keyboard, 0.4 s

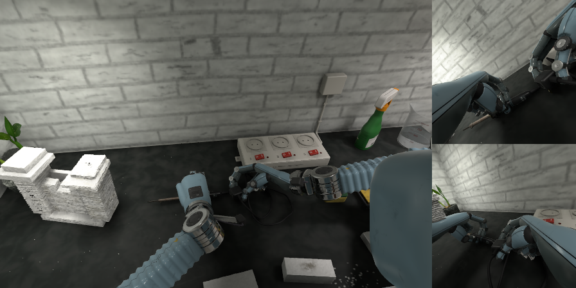R 71 609 495, -66 65 -39, -47 4 88, 34, tips 16 65 127, 26 117 128, 7 114 128, -10 65 57, -22 63 50. L -53 620 496, -1 96 27, 24 27 -93, 12, tips 16 -73 126, 26 -100 127, 7 -102 127, -10 -65 58, -22 -63 51. Camera 642, 0 65 76, 100 0 0

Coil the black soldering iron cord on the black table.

R> w1 i1 q1 l1 x15 thumb 0 -3 1 index 0 3 1 middle 0 3 1 L> s2 x12 thumb 1 0 0
